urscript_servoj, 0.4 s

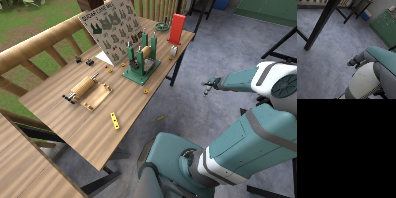R joints 0 15 126 1 0, 550 17 690, 0 0 -100, 100 0 0, 70, tips 15 -12 123, 16 102 125, 6 44 75. Torso joints 351. Base. Head 26 61. Camera -1 202 1285, 44 21 -87, 44 -90 0
servoj([-0.0027, 0.2674, 2.2003, 0.0260, 0.0024])
rq_move(69)
set_thumb([0.015, -0.012, 0.123])
set_index([0.016, 0.102, 0.125])
set_middle([0.006, 0.044, 0.075])
set_torso([0.351])
set_base([0.000, 0.000, 0.0000])
set_head([0.4543, 1.0591])

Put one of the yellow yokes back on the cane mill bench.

servoj([-0.0035, 0.2548, 2.1967, 0.0421, 0.0030])
set_index([0.016, 0.104, 0.124])
set_middle([0.006, 0.043, 0.074])
set_torso([0.308])
set_base([0.000, 0.000, 0.0001])
